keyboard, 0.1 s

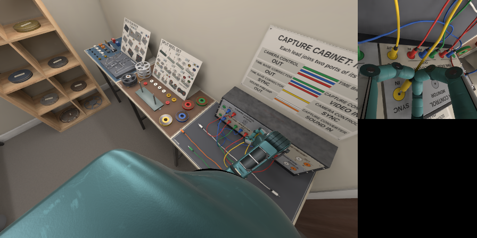R 392 635 300, 0 72 69, -60 -55 58, 3, tips 0 -15 137, 3 2 137, -9 5 135. Base. Camera 1614, 0 84 55, 100 0 0

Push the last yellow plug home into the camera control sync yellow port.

> d1 w1 x3
